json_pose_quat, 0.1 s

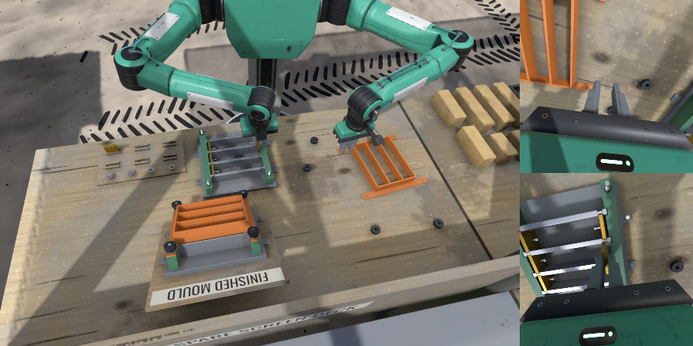R 522 -46 108, -15 -3 -99, -19 98 -1, 7. L 557 244 114, 0 0 -100, 29 -96 0, 19. Base. Camera 1188 -58 953, -54 2 -84, 1 100 1
{"right": {"position": [0.522, -0.046, 0.108], "rotation": [0.075, 0.093, -0.993, 0.010], "gripper": 0.007}, "left": {"position": [0.557, 0.244, 0.114], "rotation": [0.001, 0.989, 0.148, -0.001], "gripper": 0.019}, "base": [0.000, 0.000, 0.000]}

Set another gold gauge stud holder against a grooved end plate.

{"right": {"position": [0.527, -0.044, 0.105], "rotation": [0.080, 0.092, -0.992, 0.011], "gripper": 0.000}}
